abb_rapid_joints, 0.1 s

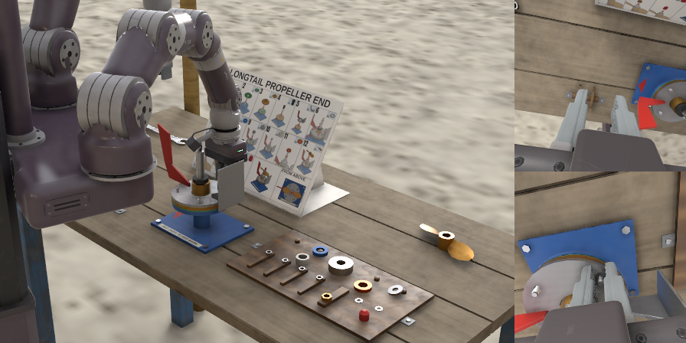R joints -40 59 30 54 0 36 25, 431 126 101, 0 0 -100, 26 -97 0, 14. L joints 33 25 17 96 0 42 -18, 401 414 307, 0 0 -100, 26 -96 0, 30. Torso joints 857. Base. Camera -368 -1420 945, 45 79 -42, 87 -50 0
T_ROB_R: MoveAbsJ [-40.2,58.6,30.5,54.4,0.2,36.2,24.9], vmax, fine, tool0;
T_ROB_R: g_MoveTo 13.9;
T_ROB_L: MoveAbsJ [33.4,25.0,17.1,96.1,0.0,41.6,-18.2], vmax, fine, tool0;
T_ROB_L: g_MoveTo 30.2;
Set_torso [856.9];
Set_base [0.0,0.0,0.0];

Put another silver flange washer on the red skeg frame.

T_ROB_R: MoveAbsJ [-40.2,58.9,30.5,54.3,0.2,36.2,24.8], vmax, fine, tool0;
T_ROB_R: g_MoveTo 24.9;
T_ROB_L: MoveAbsJ [33.3,25.1,17.1,96.0,0.0,41.6,-18.1], vmax, fine, tool0;
